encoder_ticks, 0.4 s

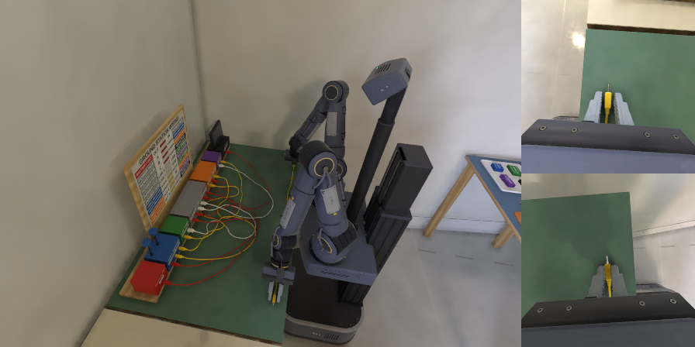R joints 1 9 -27 142 -82 35 134, 246 -403 16, 1 -42 -91, -100 -3 0, 10. L joints -43 29 -71 145 -78 18 142, 249 385 16, 2 50 -87, 100 -4 0, 20. Torso joints 398. Base. Camera 252 860 988, 11 -76 -65, -98 -18 4
2062,2152,1743,3661,1117,2448,3571,10,1554,2383,1239,3693,1160,2257,3662,20,398,0,0,2048

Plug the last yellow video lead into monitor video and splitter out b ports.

2062,2152,1743,3661,1117,2448,3571,0,1555,2385,1238,3694,1156,2254,3665,0,398,0,0,2048
